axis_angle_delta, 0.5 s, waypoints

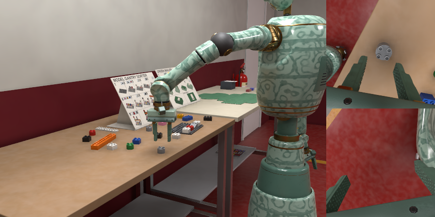R -33 -310 538, -26 -14 -96, 30 93 -21, 110. L 242 711 919, -1 -1 -100, 88 48 -1, 46. Base. Camera -641 1717 1301, 65 -74 -19, -75 -66 -1

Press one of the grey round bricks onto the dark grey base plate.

right position: 0.0 0.0 0.0
left position: -0.1 0.9 -0.7; rotation: 0.73 0.32 0.60 0.5
base: 0.0 0.0 0.0
